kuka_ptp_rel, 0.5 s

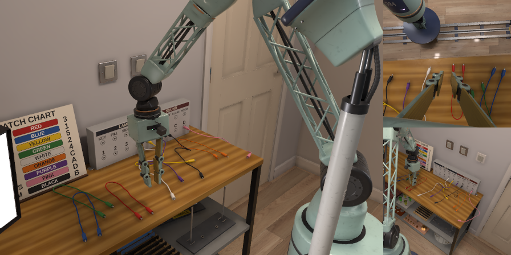R joints -27 27 117 5 41 -145, 571 301 122, -10 1 -99, 20 98 -1, 25. Torso joints 30. Camera -284 1011 849, 62 -66 -43, -71 -70 4

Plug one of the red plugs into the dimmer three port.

PTP_REL {A1 -3.03, A2 -0.10, A3 0.40, A4 0.10, A5 -0.12, A6 -1.67}
